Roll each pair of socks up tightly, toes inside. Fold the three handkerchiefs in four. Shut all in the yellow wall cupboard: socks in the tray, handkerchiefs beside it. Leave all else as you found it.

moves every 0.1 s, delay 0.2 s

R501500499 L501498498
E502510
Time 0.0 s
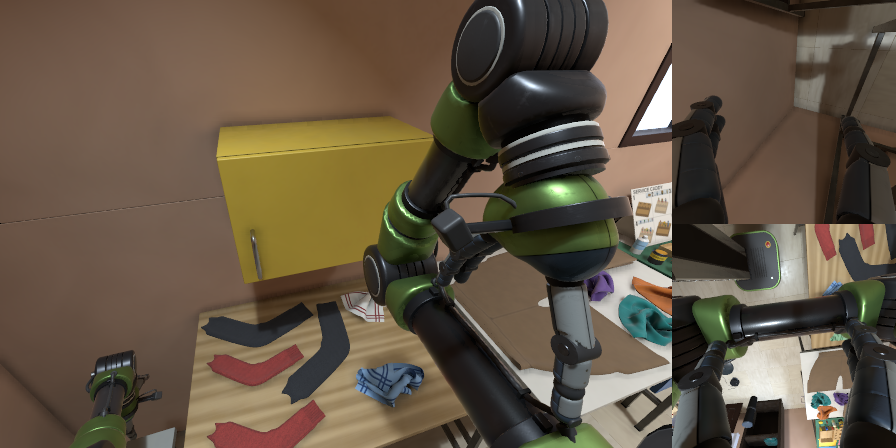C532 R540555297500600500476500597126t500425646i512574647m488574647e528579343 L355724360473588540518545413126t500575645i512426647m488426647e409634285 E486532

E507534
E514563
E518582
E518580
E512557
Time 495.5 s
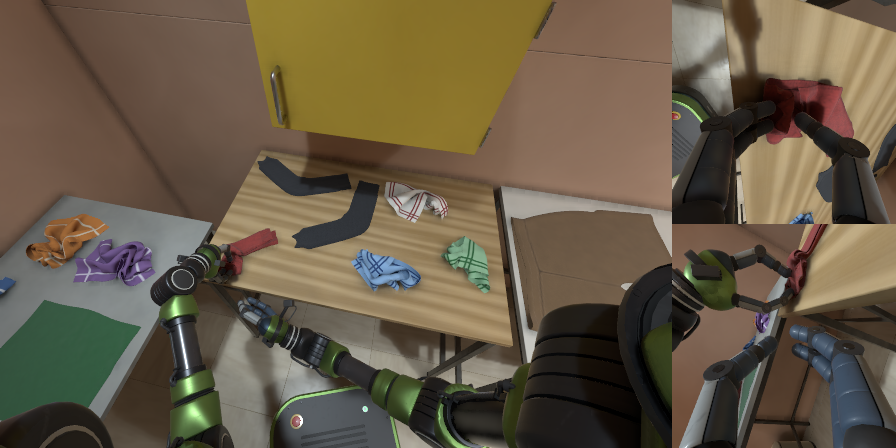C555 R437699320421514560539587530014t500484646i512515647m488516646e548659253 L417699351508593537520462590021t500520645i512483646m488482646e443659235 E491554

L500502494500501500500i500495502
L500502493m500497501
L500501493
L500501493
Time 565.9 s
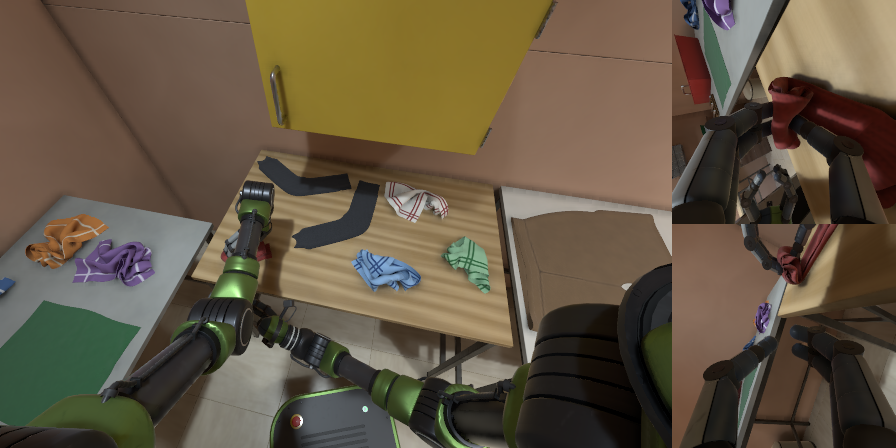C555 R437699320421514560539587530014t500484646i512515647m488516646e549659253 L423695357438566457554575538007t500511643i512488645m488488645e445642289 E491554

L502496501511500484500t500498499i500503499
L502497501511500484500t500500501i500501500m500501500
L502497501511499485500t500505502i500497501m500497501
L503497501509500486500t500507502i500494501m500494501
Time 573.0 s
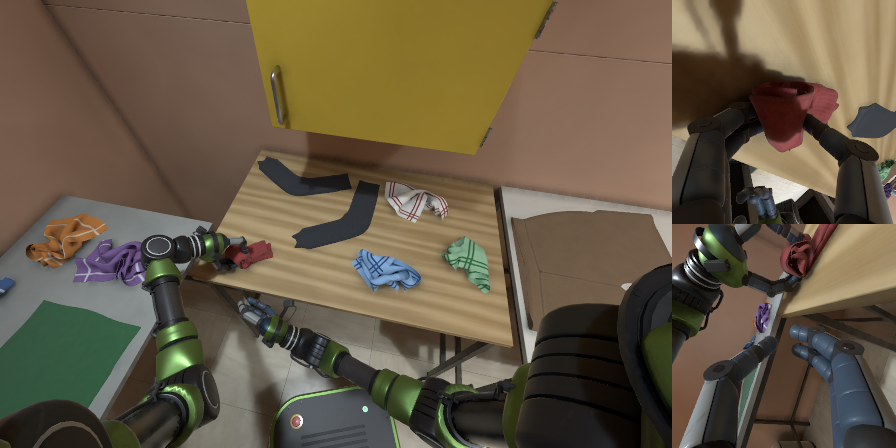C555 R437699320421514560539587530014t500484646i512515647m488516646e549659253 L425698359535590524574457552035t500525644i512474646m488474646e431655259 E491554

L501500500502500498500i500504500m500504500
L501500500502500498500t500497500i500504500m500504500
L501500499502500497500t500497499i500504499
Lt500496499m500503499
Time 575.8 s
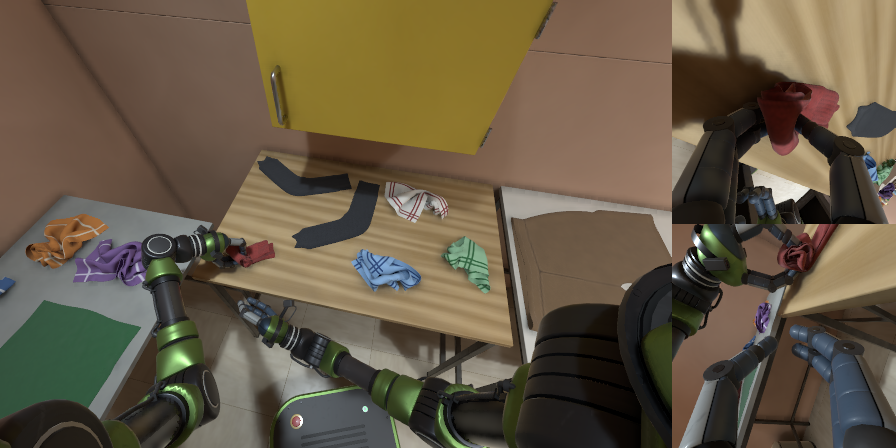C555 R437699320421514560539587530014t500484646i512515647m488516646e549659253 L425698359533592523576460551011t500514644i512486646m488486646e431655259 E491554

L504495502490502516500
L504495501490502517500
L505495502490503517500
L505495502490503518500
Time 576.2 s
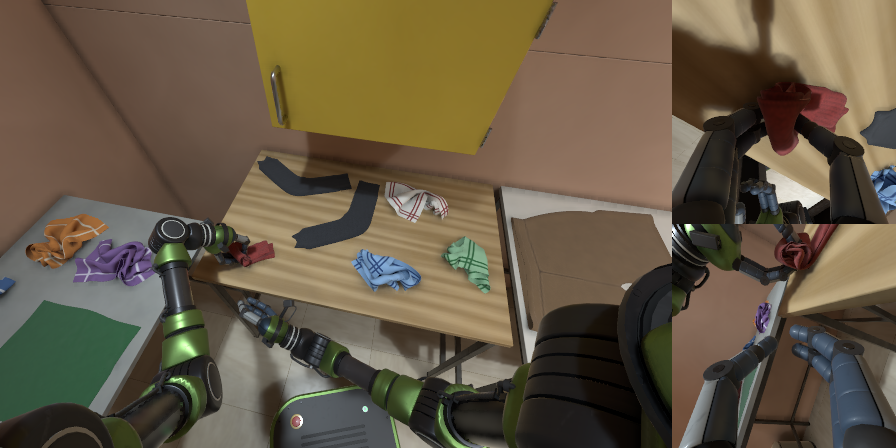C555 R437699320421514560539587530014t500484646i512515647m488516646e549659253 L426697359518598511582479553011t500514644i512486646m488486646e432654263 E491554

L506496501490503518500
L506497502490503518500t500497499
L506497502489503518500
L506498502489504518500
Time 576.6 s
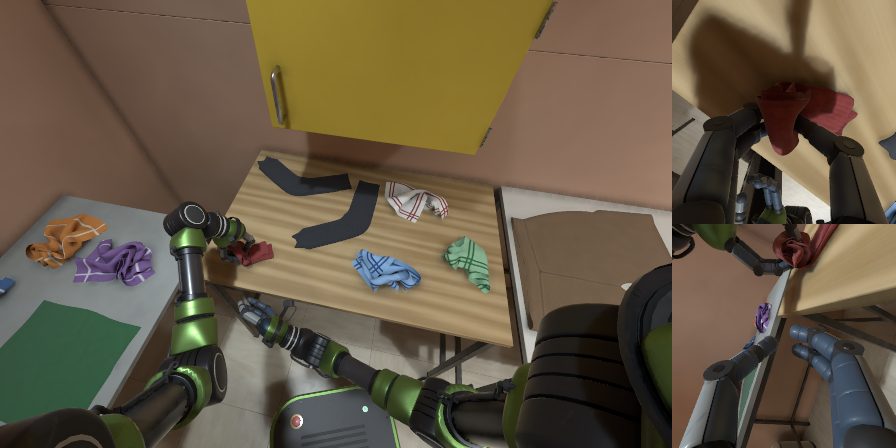C555 R437699320421514560539587530014t500484646i512515647m488516646e549659253 L427695360498600500586502551011t500514644i512486646m488486646e434652268 E491554

L506498502489504518500
L506499501490503518500
L506499501491503519500
L506499501491503519500
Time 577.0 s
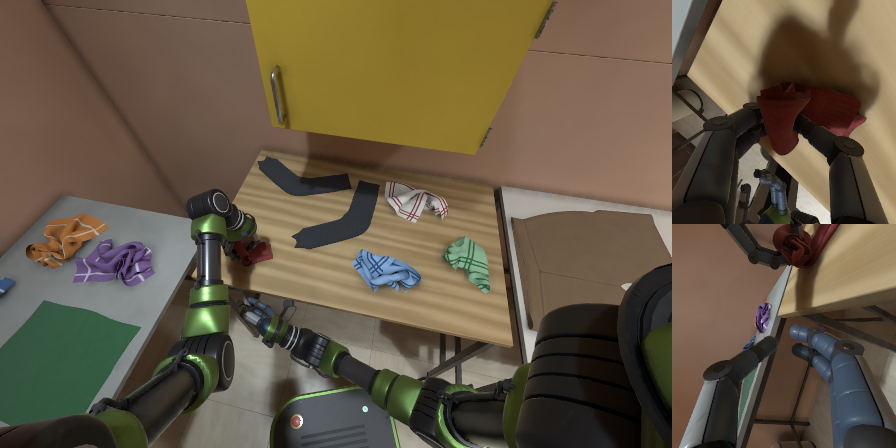C555 R437699320421514560539587530014t500484646i512515647m488516646e549659253 L428695360477597488585526546010t500513644i512486646m488486646e438650274 E491554

L506499501491503518500
L506500501491503518500
L506500501492503517500
L505501501492503517500
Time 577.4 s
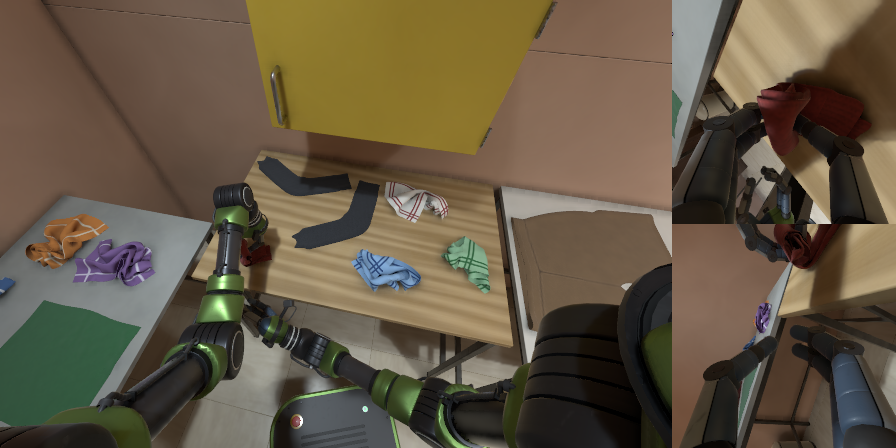C555 R437699320421514560539587530014t500484646i512515647m488516646e549659253 L429695361457588479579548539010t500513644i512486646m488486646e442648280 E491554

L505501501493503517500
L505501501493503516500
L504501501493502515500
L504501501494502514500
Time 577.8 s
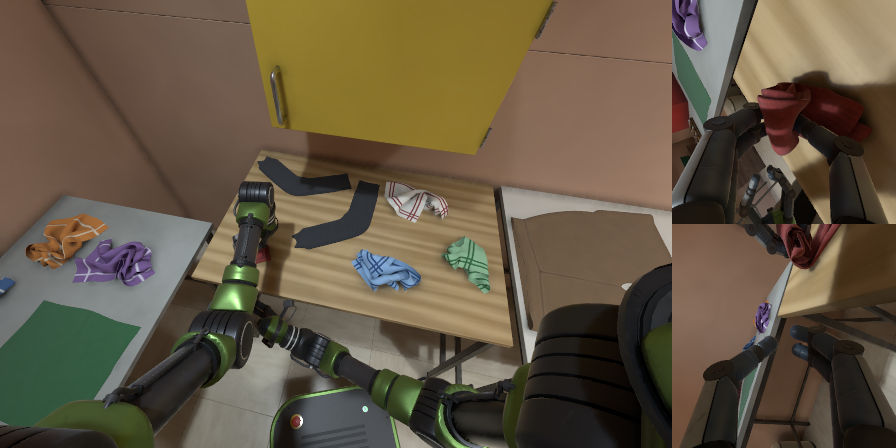C555 R437699320421514560539587530014t500484646i512515647m488516646e549659253 L430695361440576473569566532010t500513644i512486646m488486646e446645284 E491554

L504501501494502513500
hold
hold
hold
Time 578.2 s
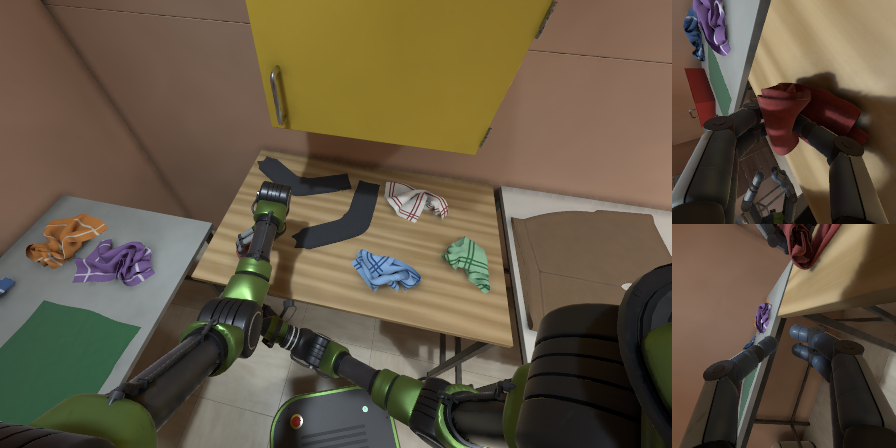C555 R437699320421514560539587530014t500484646i512515647m488516646e549659253 L431696362428562469557578525010t500513644i512486646m488486646e450641289 E491554

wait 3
L500500499
L499500498
hold
hold
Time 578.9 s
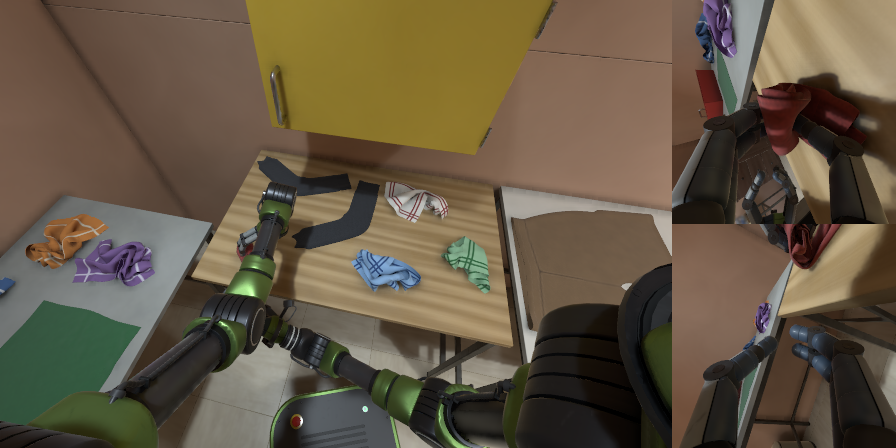C555 R437699320421514560539587530014t500484646i512515647m488516646e549659253 L431696362426559469555581523010t500513644i512486646m488486646e451641290 E491554

L500499499
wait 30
L501498500502500496500
L502497500504500491500
L502496500505500487500
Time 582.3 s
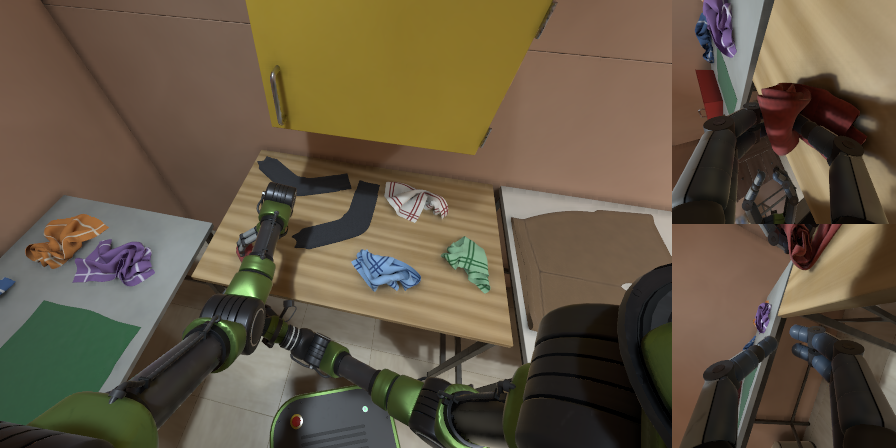C555 R437699320421514560539587530014t500484646i512515647m488516646e549659253 L431696362426559469555581523010t500513644i512486646m488486646e451641290 E491554

L502496500506500486500
L502497500506500486500t500499500i500501500m500502500
L502497500506500486500t500503501i500498501m500498501
L503496501506500485500t500506501i500496501m500496501
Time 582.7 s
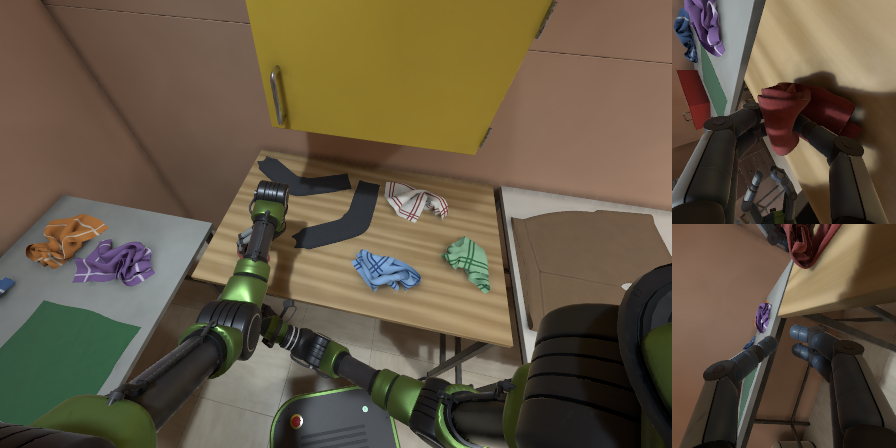C555 R437699320421514560539587530014t500484646i512515647m488516646e549659253 L432695362433569472564572527010t500513644i512486646m488486646e449643287 E491554

L503496500506500485500t500507501i500494500m500495500
L503497501506500486500t500507501i500495500m500495500
L504497501506500487500i500496500m500496500
L505498501506500487500t500503500i500496500m500496500
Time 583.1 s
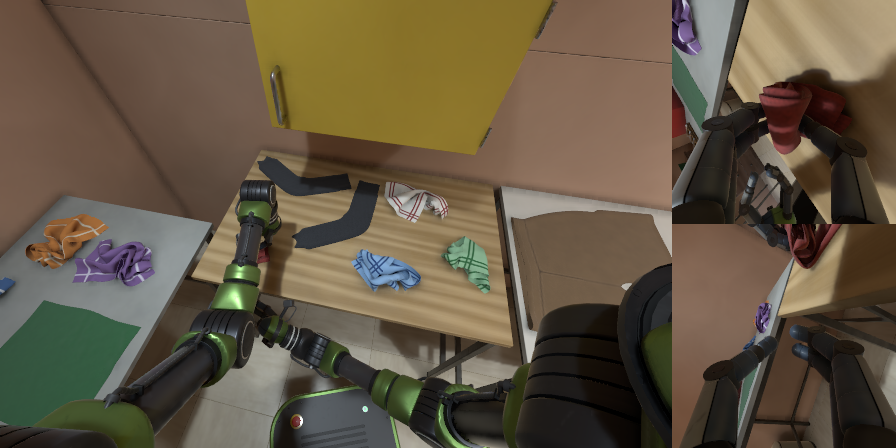C555 R437699320421514560539587530014t500484646i512515647m488516646e549659253 L433694362446581477575559531019t500518645i512483646m488482647e446645284 E491554

L506497501506500487500t500504500i500496500m500496500
L506497502506500487500i500496500
L506497502505500487500t500504500i500496500m500496500
L506498501505500488500t500502500
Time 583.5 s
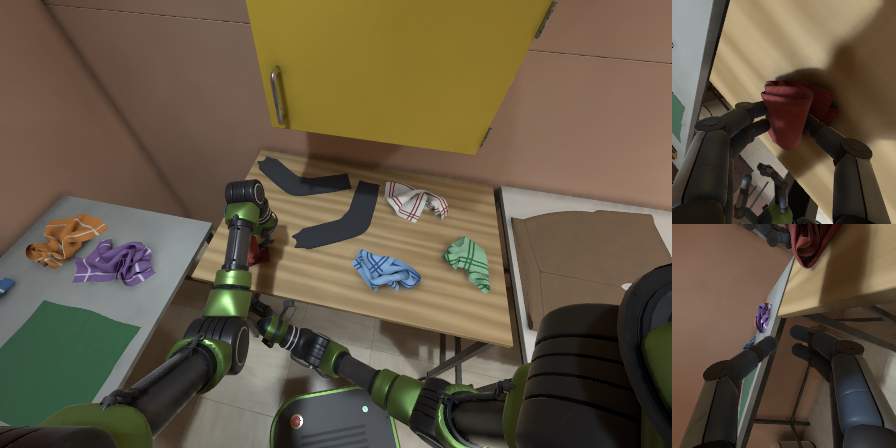C555 R437699320421514560539587530014t500484646i512515647m488516646e549659253 L435694363459590483583545534029t500524646i512478646m488478646e443647281 E491554

L505498501505500489500t500503500i500497500m500497500
L505498501505500489500m500498500
L504498501504500490500t500503500i500497500m500497500
L504498501504500490500
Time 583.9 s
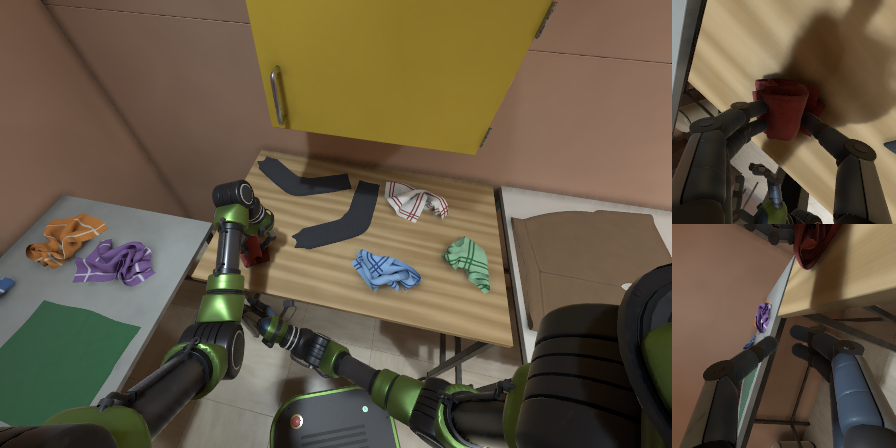C555 R437699320421514560539587530014t500484646i512515647m488516646e549659253 L437694364472595488588531537037t500527646i512474646m488474647e441648279 E491554

L505498501504500490500t500503500i500497500m500497500
L505498501504500490500
L504498501504500490500i500498500m500498500
hold
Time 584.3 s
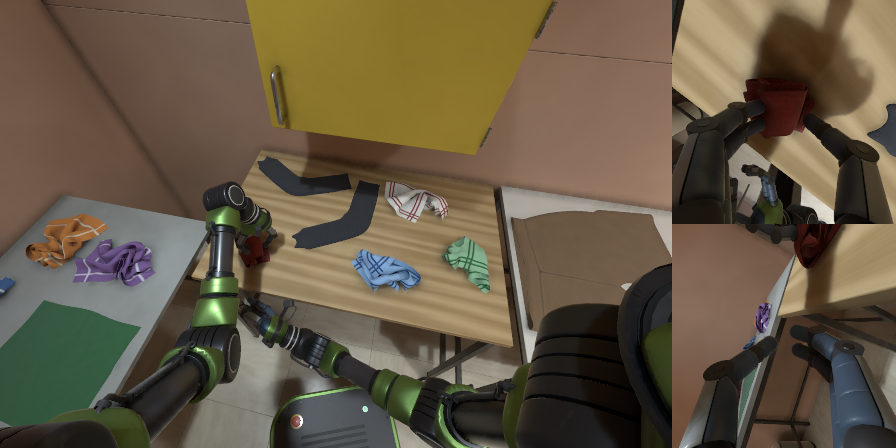C555 R437699320421514560539587530014t500484646i512515647m488516646e549659253 L439693365483598493591518538042t500530646i512471646m488471647e440649277 E491554

hold
hold
L501499499
hold
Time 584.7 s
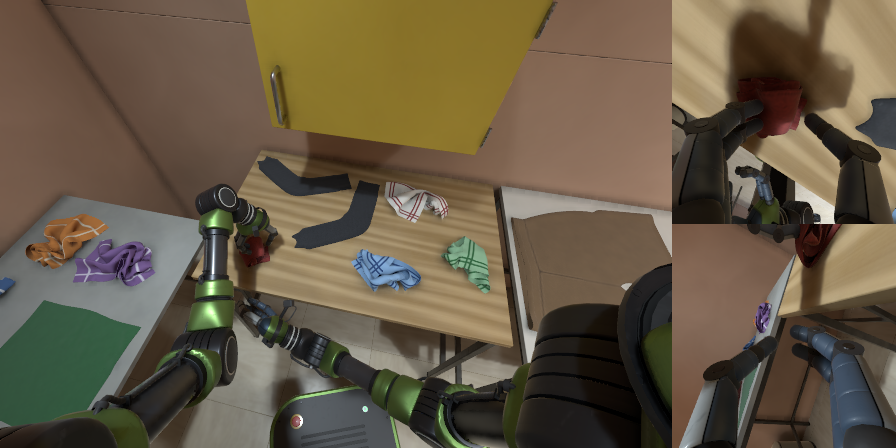C555 R437699320421514560539587530014t500484646i512515647m488516646e549659253 L440693365492600496592509538045t500532646i512469646m488469647e438649276 E491554

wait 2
L501498499499500503500
L500497499498499507500
L500495499496499510500
L500494499496500511500
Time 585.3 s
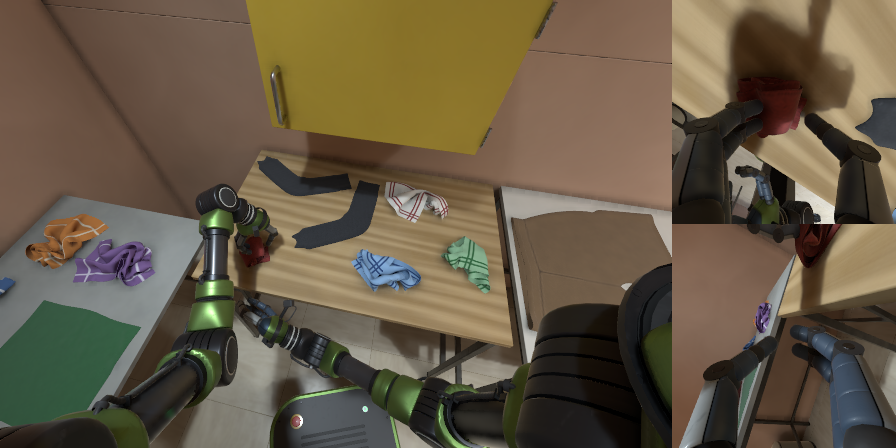C555 R437699320421514560539587530014t500484646i512515647m488516646e549659253 L440693365490599496592511538046t500532646i512469646m488469647e438649276 E491554

L501494499495500511500
L500495499496500511500t500503500i500497500m500497500
L498496498497500508500
L496497497498500505500t500504500i500496500m500496500
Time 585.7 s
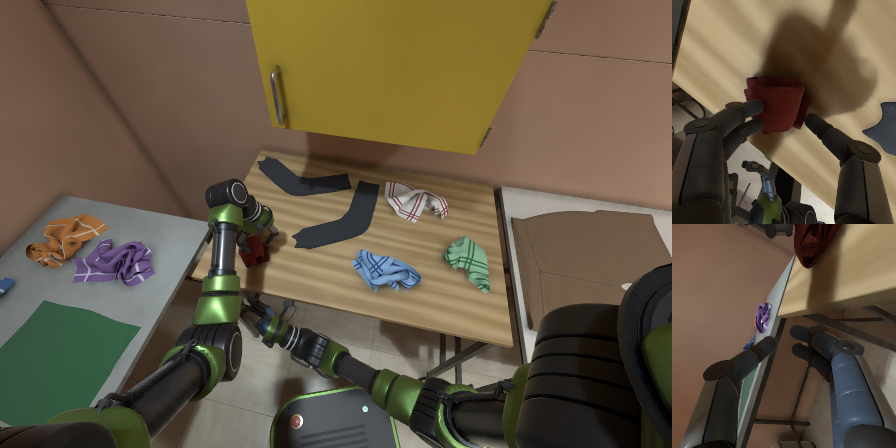C555 R437699320421514560539587530014t500484646i512515647m488516646e549659253 L440691365478597491590523538046t500532646i512469646m488469647e440648278 E491554

L494497496499500503500t500505500i500495500m500495500
L493498496
L493499496501500499500t500505500i500495500m500495500
L494500497502500496500
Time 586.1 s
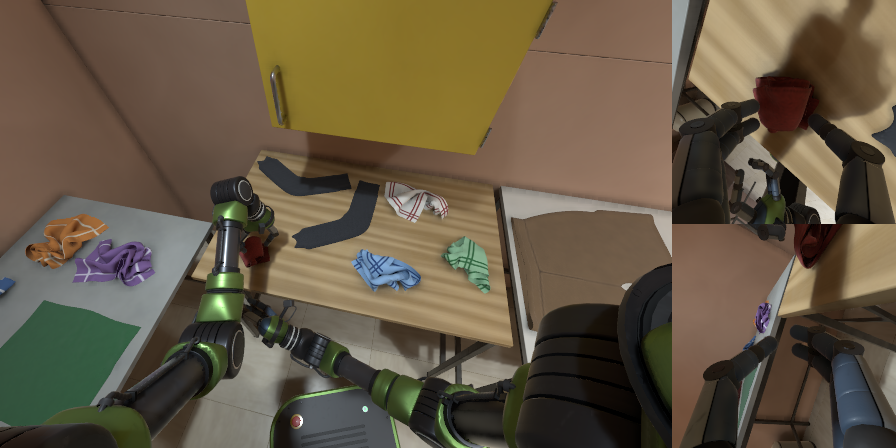C555 R437699320421514560539587530014t500484646i512515647m488516646e549659253 L438690364472595489588530537055t500537646i512465646m488464647e441648279 E491554

L494500497503500494500t500505500i500495500m500495500
L495501497503500493500
L495501496503500492500t500505500i500494500m500495500
L495502496503500492500i500496500m500496500
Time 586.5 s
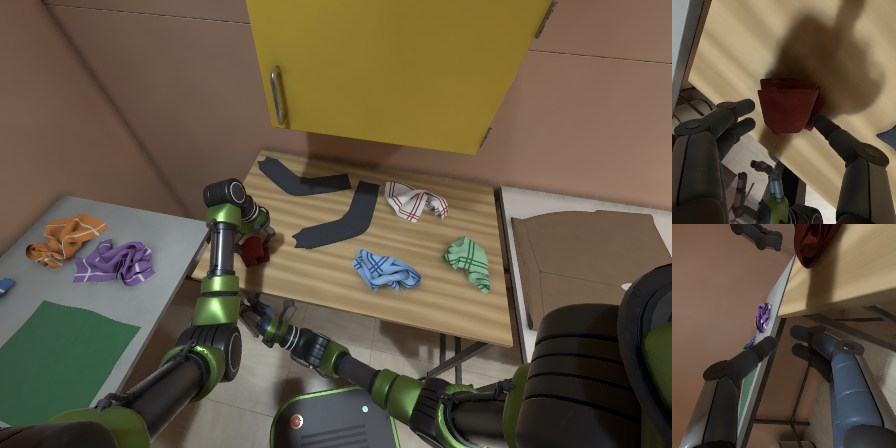C555 R437699320421514560539587530014t500484646i512515647m488516646e549659253 L436690364476597491589525538065t500542646i512460646m488460647e440648278 E491554

L495501497503500492500t500505500i500494500m500494500
L495501497504500492500i500496500
L495502497504500491500m500497500
L496504497505500490500t500503500i500497500m500497500
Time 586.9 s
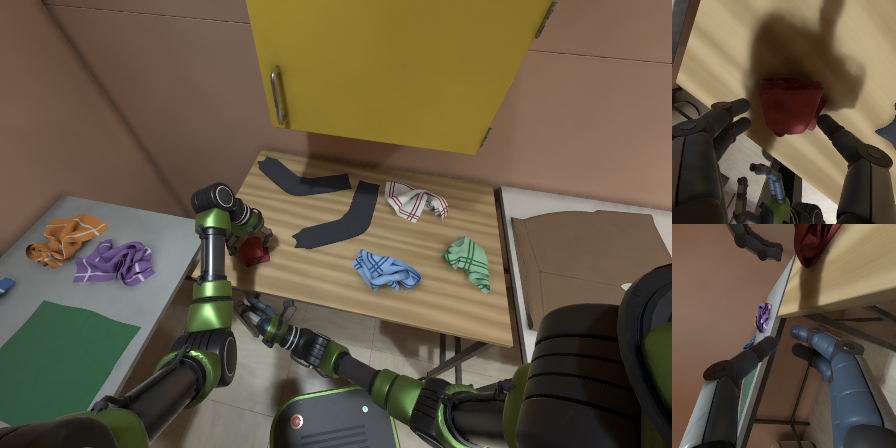C555 R437699320421514560539587530014t500484646i512515647m488516646e549659253 L434691363485599494591516538075t500547646i512454647m488454647e438649275 E491554

L497505498505500489500
L497506498505500488500
L497506498505500487500
L497506498505500487500
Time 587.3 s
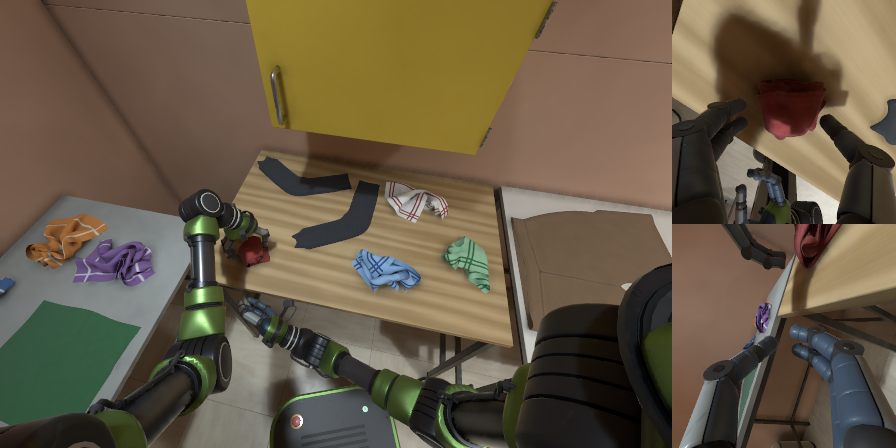C555 R437699320421514560539587530014t500484646i512515647m488516646e549659253 L433693363497600499592503539082t500550646i512451647m488451647e436651273 E491554

L498506498506500486500
L498507498507500486500
L499508498507500485500
L499507499507500485500i500501500
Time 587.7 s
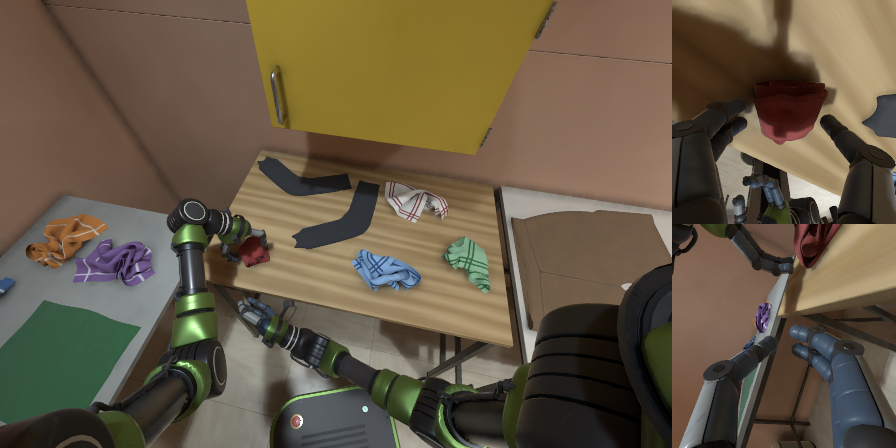C555 R437699320421514560539587530014t500484646i512515647m488516646e549659253 L433695362512599505591487538082t500550646i512451647m488451647e434651270 E491554

L500505499505500488500t500497500i500503500m500503500
L501503499503500492500
L502501499502500496500t500498500i500502500m500502500
L502500499501500497500t500495500i500505500m500504500
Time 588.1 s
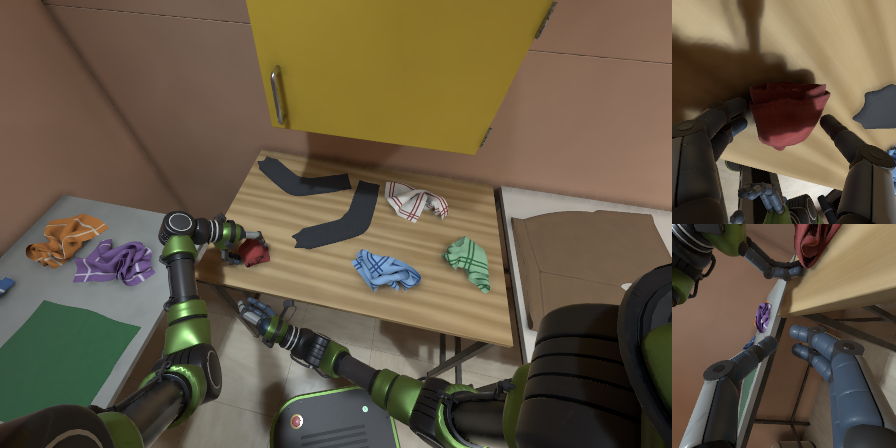C555 R437699320421514560539587530014t500484646i512515647m488516646e549659253 L433697362528595512588470537080t500549646i512452647m488452647e431652268 E491554

L501500500501500498500t500500499i500501500m500501500
L501501500501500498500t500496500i500503500m500504500
L501501500501500498500t500493500i500506500m500506500
L502501500501500498500m500506500
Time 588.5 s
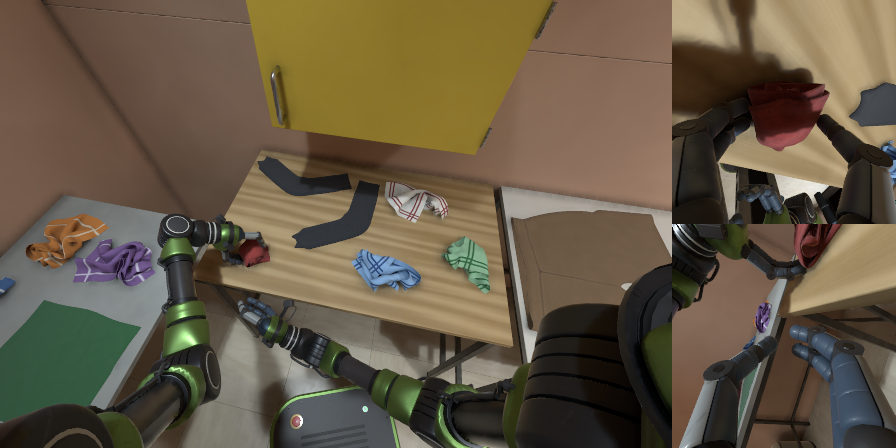C555 R437699320421514560539587530014t500484646i512515647m488516646e549659253 L433697362531594513587466536074t500546645i512455647m488455647e431652268 E491554

L502501499501500497500t500493499i500506500m500506500
Lt500493499i500507500m500507500
L501500499502500497500t500494499i500507500m500507500
L501500499502500497500t500494500i500507500m500507500
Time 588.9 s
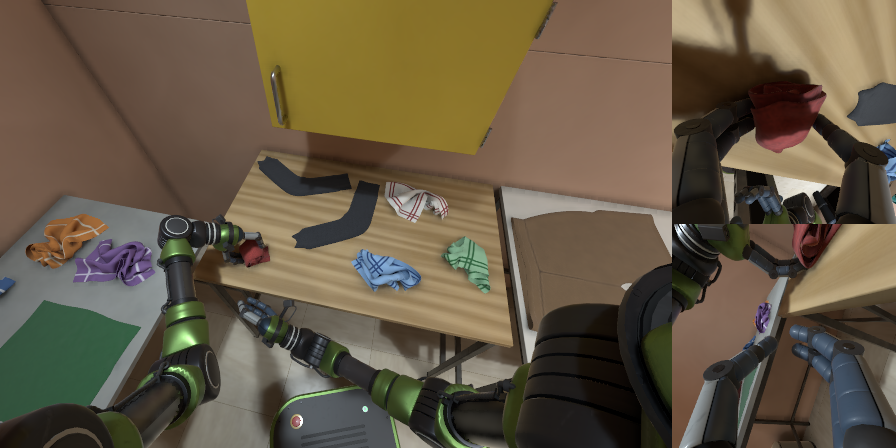C555 R437699320421514560539587530014t500484646i512515647m488516646e549659253 L433698363533593514586464536060t500538645i512461646m488461646e431652268 E491554

L501499500502500497500t500494499i500506499m500506499
L501499499501500497500t500494499i500506499m500506499
L501499499501500497500t500495499i500505499m500505499
L500500499501500496500t500496500i500505500m500505500
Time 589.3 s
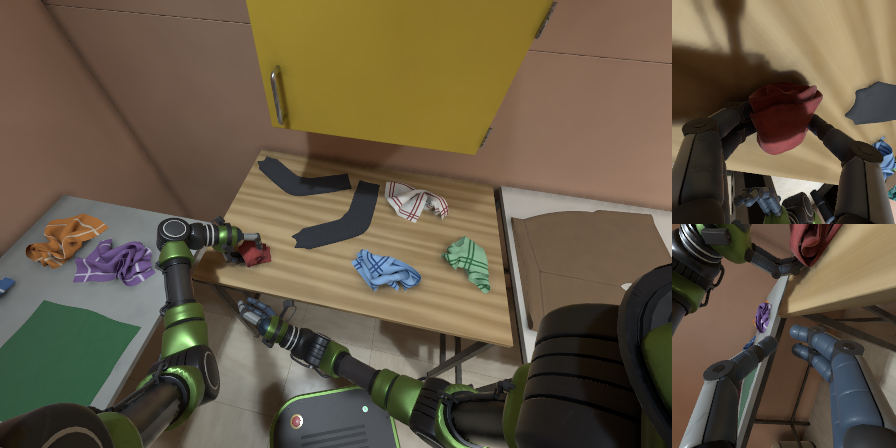C555 R437699320421514560539587530014t500484646i512515647m488516646e549659253 L433698363536592516585461535045t500531644i512469646m488469646e430652267 E491554

L500500499502500496500t500496500i500504500m500504500
Li500504500m500504500
L500500499502500497500t500496500i500504500m500504500
L501500499502500497500
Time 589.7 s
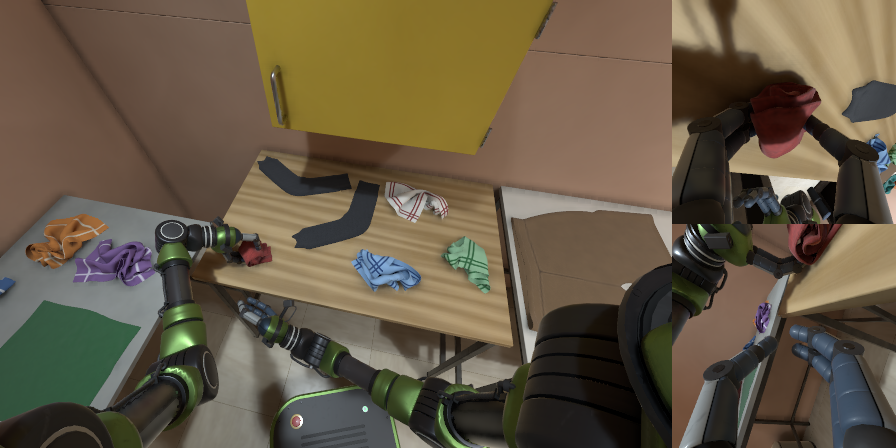C555 R437699320421514560539587530014t500484646i512515647m488516646e549659253 L433698363540590517583456535034t500526644i512474646m488474646e430652267 E491554

L501500499502500496500t500496500i500503500m500503500
Li500503500m500503500
L500500499501500498500t500497500i500503500m500503500
Lt500497500i500503500m500503500
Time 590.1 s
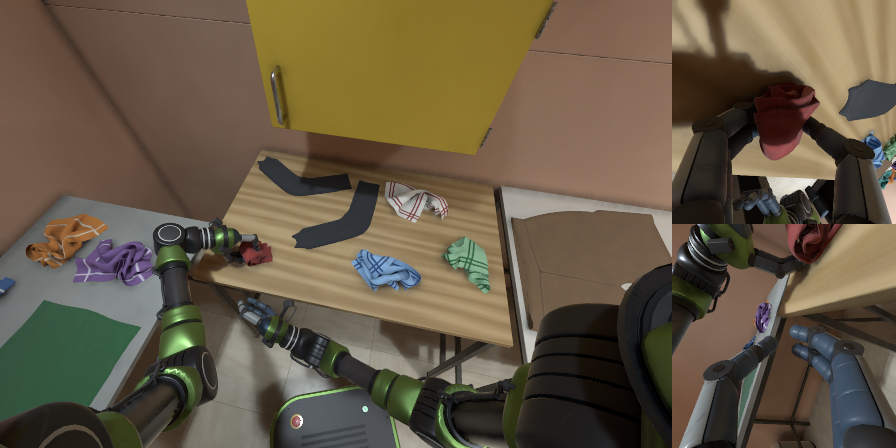C555 R437699320421514560539587530014t500484646i512515647m488516646e549659253 L434698363544588519581453534027t500522644i512478646m488478646e429652267 E491554

Lt500497500i500503500m500503500
L501499500t500497500i500504500m500503500
Lm500503500
Li500502500m500502500
Lt500499500
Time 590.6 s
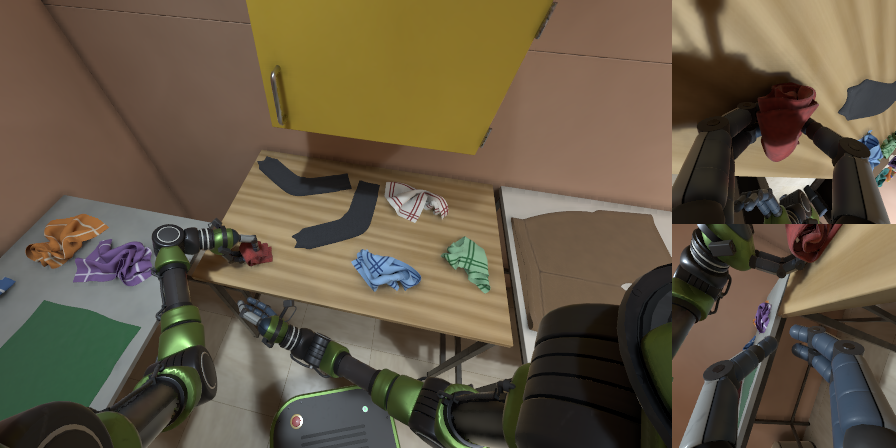C555 R437699320421514560539587530014t500484646i512515647m488516646e549659253 L433698363545587519581451534020t500519644i512482646m488481646e429652267 E491554

hold
Lt500500501m500500501
L502499499t500501500i500500501
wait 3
Lt500499501
L501498500498500504500
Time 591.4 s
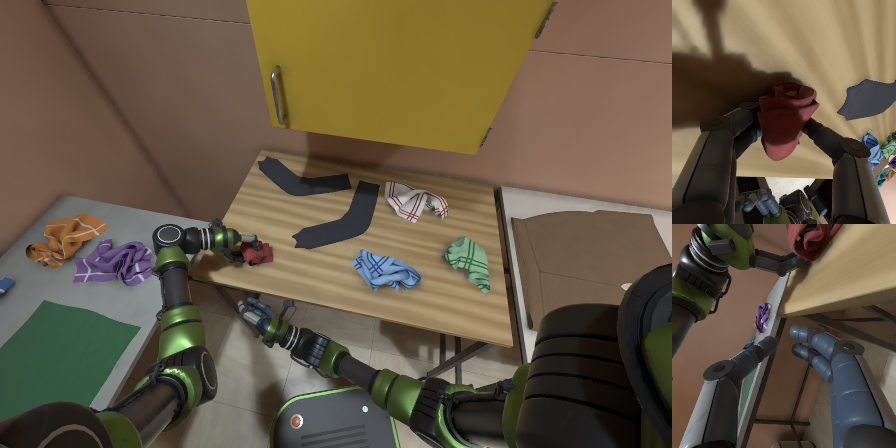C555 R437699320421514560539587530014t500484646i512515647m488516646e549659253 L434698363545587519581451534021t500520645i512482647m488482647e429652267 E491554

L502496501496500509500
L504495501494501513500
L505494501493501515500i500501500m500501500
L505494501493501516500
L504494501493501518500t500499500
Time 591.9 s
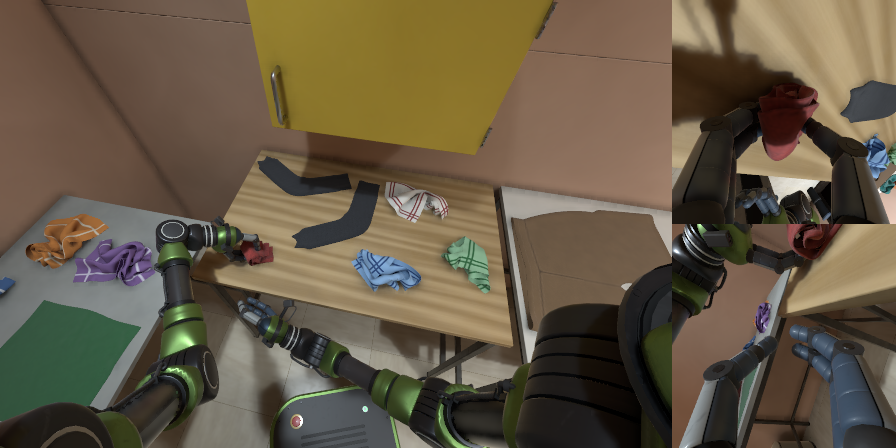C554 R439698324421514559538587530014t500484646i512515647m488516646e551658258 L435697367538591516584459536021t500520646i512482647m488482647e432651271 E491554

L505495501493501519500i500502499
L505495502492501519500
L506495502492501519500t500498499m500502499
L506495502492501520500
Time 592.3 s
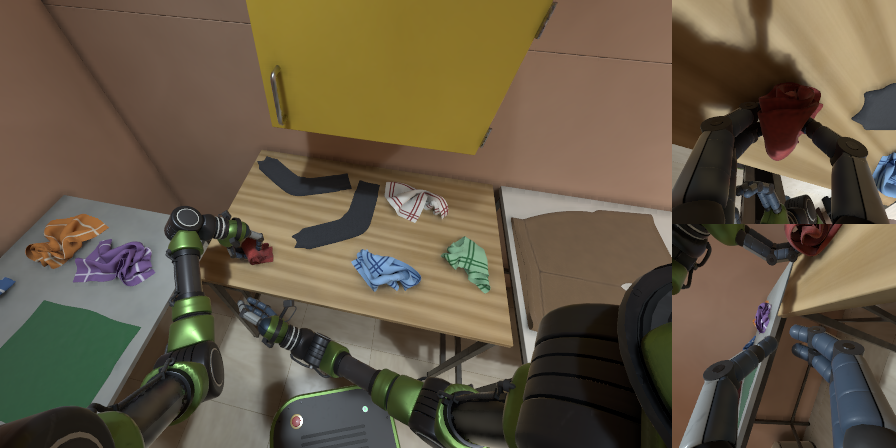C555 R437699320421514560539587530014t500484646i512515647m488516646e549659253 L435696363520598508591479536020t500519646i512482647m488482647e433652270 E491554

L507496501492502521500
L507496501492502521500m500501500
L507496501492502521500
L508498501492502521500
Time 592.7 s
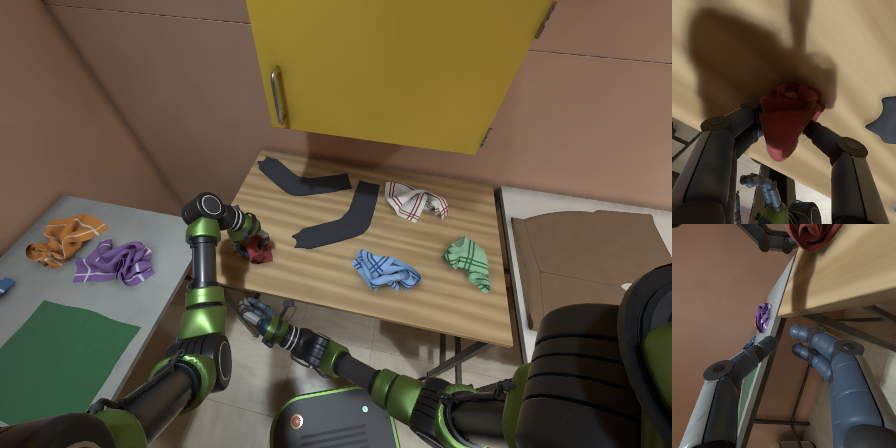C555 R437699320421514560539587530014t500484646i512515647m488516646e549659253 L436695364497600499593503536018t500518645i512483646m488483646e436650274 E491554

L508498502493502521500
L508499502493502521500
L507499501493502521500
L507499501494502520500
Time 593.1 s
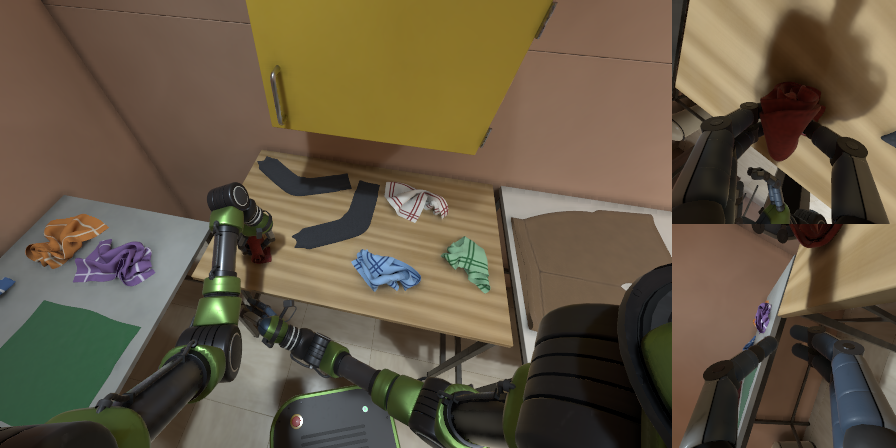C555 R437699320421514560539587530014t500484646i512515647m488516646e549659253 L438695364473596490590528532018t500518645i512483646m488483647e441648278 E491554

L507499500494502519500
L507500501494502519500
L506500500494502518500
L506500500494502517500
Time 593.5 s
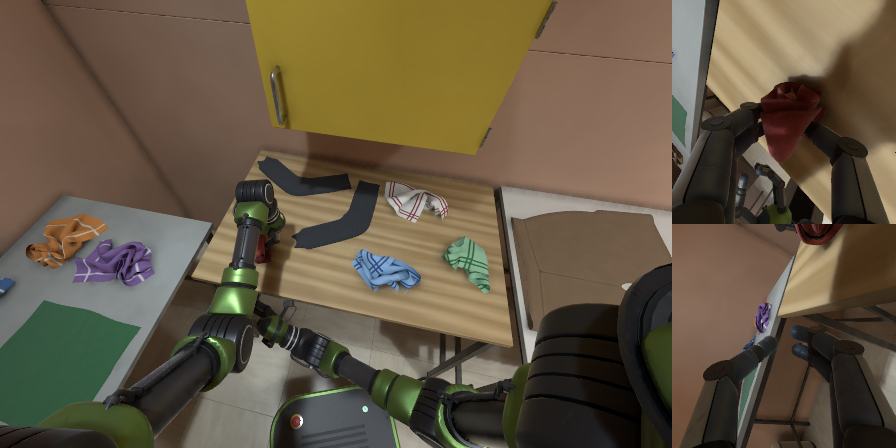C555 R437699320421514560539587530014t500484646i512515647m488516646e549659253 L439695365452586484582551528018t500518645i512483646m488483647e446646283 E491554

L506500500495502516500
L505500500495502515500
L504500500
hold
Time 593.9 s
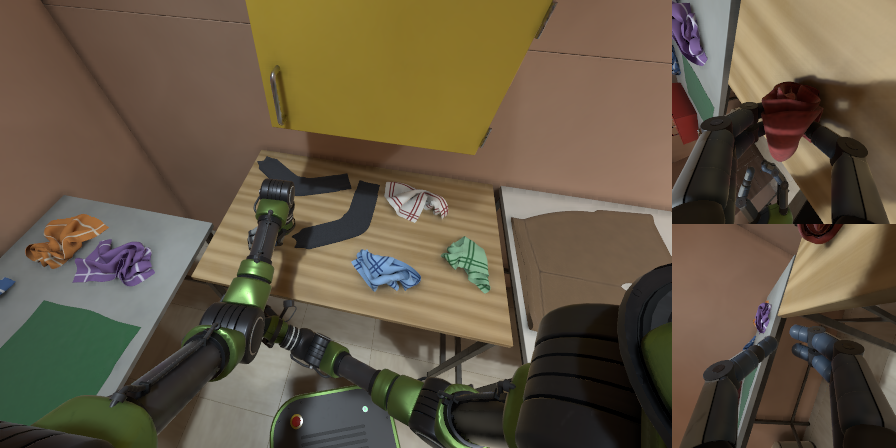C555 R437699320421514560539587530014t500484646i512515647m488516646e549659253 L441695365436574479570568522018t500518645i512483646m488483647e451643287 E491554

hold
hold
hold
hold
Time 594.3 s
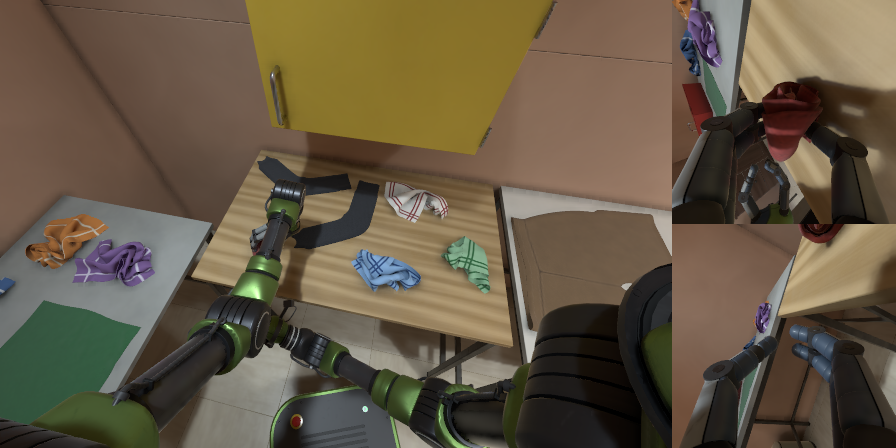C555 R437699320421514560539587530014t500484646i512515647m488516646e548659253 L441695365429567478564574519018t500518645i512483646m488483647e453641289 E491554

hold
L499500499
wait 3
L500499499
hold
L499497499500501501500
L497493498500502501500
L495489498500504501500
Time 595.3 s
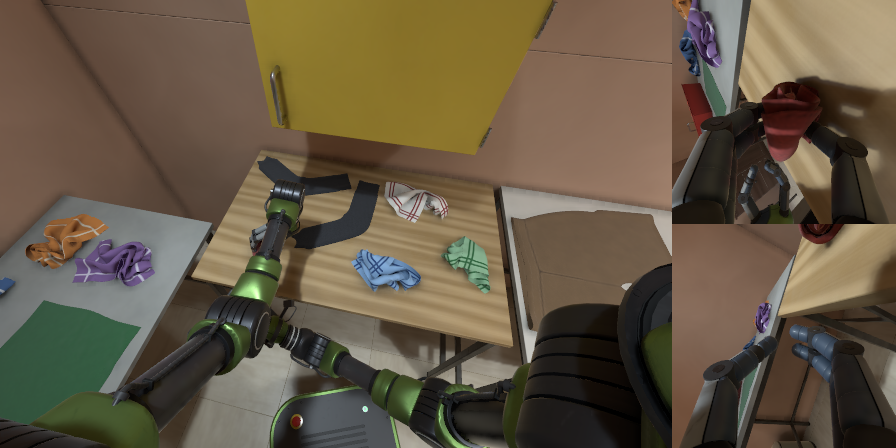C555 R437699320421514560539587530014t500484646i512515647m488516646e549659253 L441695365429567478564574519018t500518645i512483646m488483647e453641289 E491554

L493486499500505501500
L492486501501506501500
L491489502500507500500
L491491505500508500500
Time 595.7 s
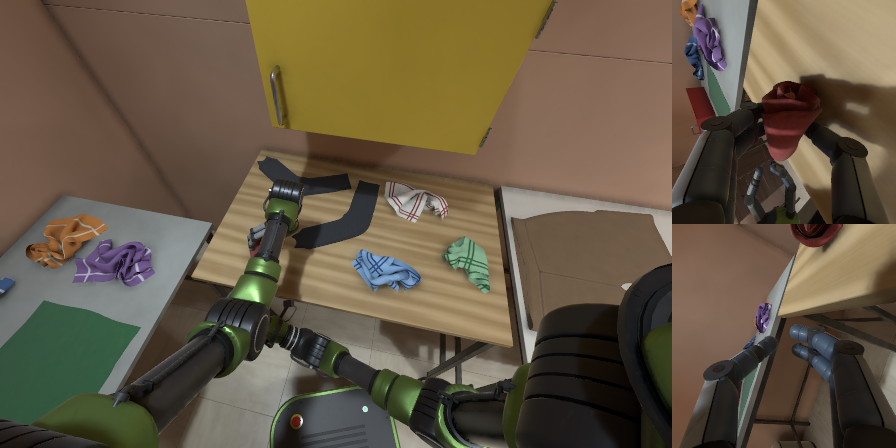C555 R437699320421514560539587530014t500484646i512515647m488516646e549659253 L440692365428567481564575517018t500518645i512483646m488483647e453642287 E491554

L491492510500508500500
L491493514500509501500
L491494517500509500500
L491495518500510500500
